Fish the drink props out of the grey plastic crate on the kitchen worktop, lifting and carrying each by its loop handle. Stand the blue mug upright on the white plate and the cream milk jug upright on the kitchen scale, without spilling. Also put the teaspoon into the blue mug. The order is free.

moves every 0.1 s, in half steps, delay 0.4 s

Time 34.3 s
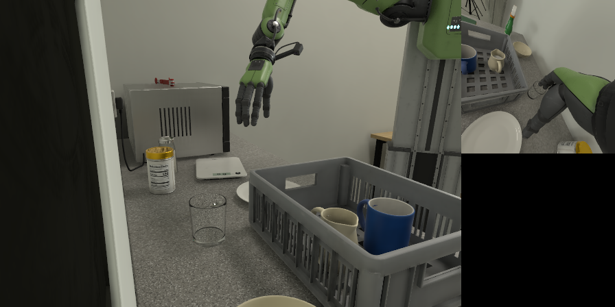C516 R518525437500600500461500408096t515488623i521606624m504606625r487607622e554425503

hold
Rm500498500
Ri498500500m500481499r500489501
Ri496500500m500456485r500458494
Ri495500500m502446462r502437467
Rm502460457r503451448
Ri498500500m502483470r502479458
Rr501497480
Rm500499494r500499493
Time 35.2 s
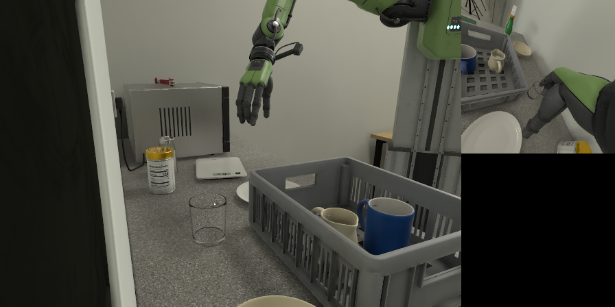C516 R518525437500600500461500408076t515488623i517605624m505552598r489549601e554425503

Rt500501500i500499500m500500495r500500495
R501496504496502498500t500509501i500491501
R503492513491504495500t500514501i500488501
R506488521484506492500t500514499i500485495
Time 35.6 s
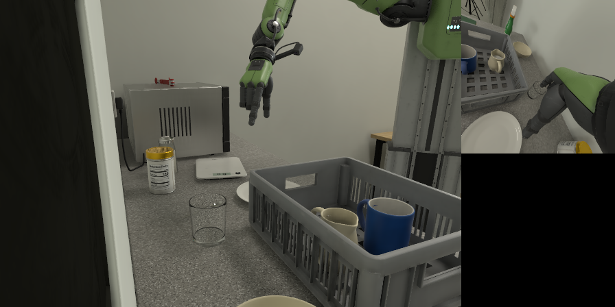C516 R518525437500600500461500408072t515488623i515605624m506543578r490540569e554425503

R507486525480510490500t500512493i500486489
R508484527474512490500t500513485i500487483
R511486524469512489500t501510485i501489488
R512488519467512490500t501511489i501490494
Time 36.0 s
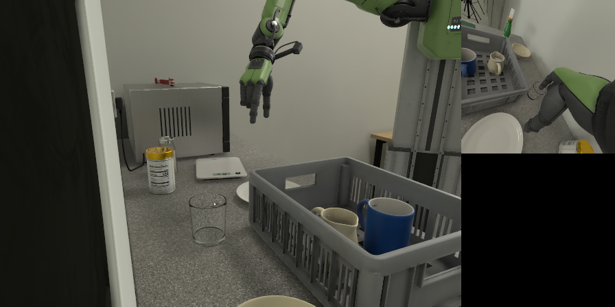C516 R519524439503600494458496409051t515501624i515591624m506543574r490540566e552426509

R513492513467512490500t500505497i500499500
R512494506467512493500t500512496i501491496m500500498r500501498
R512498499465514494500t500504499i500497500m500500501r500501500
R511500494465516494500m500500501r500500501
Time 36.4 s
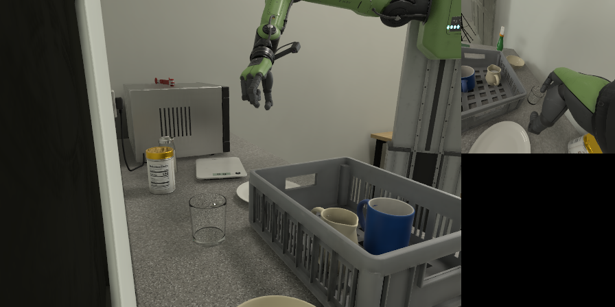C516 R521520443509595470449479417025t516518607i516573608m506543574r490540566e551435529

R511504489467516493500
R511506481468516495500t501501499i501495498m500500499r500500499
R510510474468518495500t501510497i502488495m500500497r500500497
R511514466469522493500t500500501i500501500m500501500r500499500
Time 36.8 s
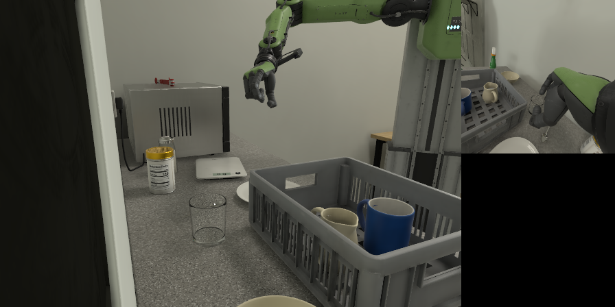C516 R523520442509586450441464428018t516524606i517570607m506543574r490541566e553455546

R511516456473524491500m500500501r500500501
R514522446474526490500t500495502m500500502
R515528432480528488500
R520534418486530485500
